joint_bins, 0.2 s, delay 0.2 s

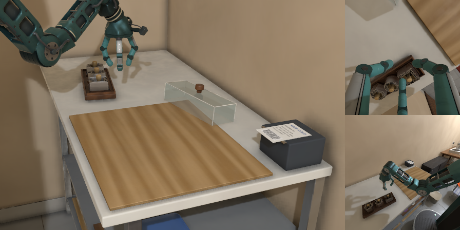R joints 10 31 94 -12 -86 -164, 576 -116 117, 0 0 -100, -87 50 0, 52, tips 0 -33 153, 30 17 152, -30 17 152. Torso joints 667. Camera -629 -808 541, 85 35 -40, 39 -92 2

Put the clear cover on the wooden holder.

145 138 107 130 141 127 65 128 130 127 124 126 127 132 126 127 128
